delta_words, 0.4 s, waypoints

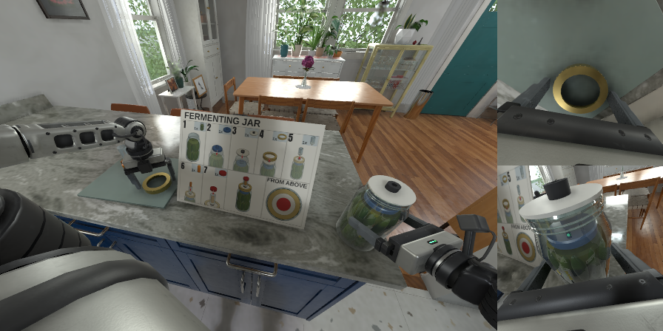R 310 360 229, -24 34 91, 97 0 26, 110. L -337 433 426, 0 100 0, 93 0 37, 108. Base. Head 31 40. Camera 461, 0 64 76, 100 0 0

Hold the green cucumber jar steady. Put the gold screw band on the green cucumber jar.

R left 2 down 1 away 8 L right 1 down 1 tipaway 0 B500500500 E500499
